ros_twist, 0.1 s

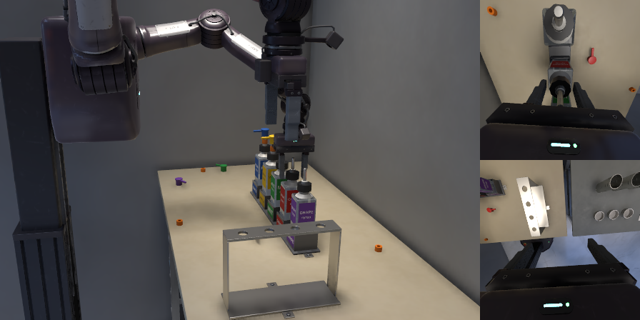R 376 -401 450, 0 0 -100, 0 -100 0, 110. L 570 79 185, 0 1 -100, -99 10 0, 53. Base. Camera 130 -1174 634, 21 93 -29, 98 -22 1

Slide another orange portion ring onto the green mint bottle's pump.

right_twist: {linear: {x: 0.000, y: 0.000, z: 0.000}, angular: {x: 0.00, y: 0.00, z: 0.00}}
right_gripper: {position: 0.110}
left_twist: {linear: {x: -0.003, y: -0.008, z: 0.039}, angular: {x: 0.00, y: 0.00, z: 0.00}}
left_gripper: {position: 0.053}
cmd_vel: {linear: {x: 0.000, y: 0.000}, angular: {z: 0.00}}
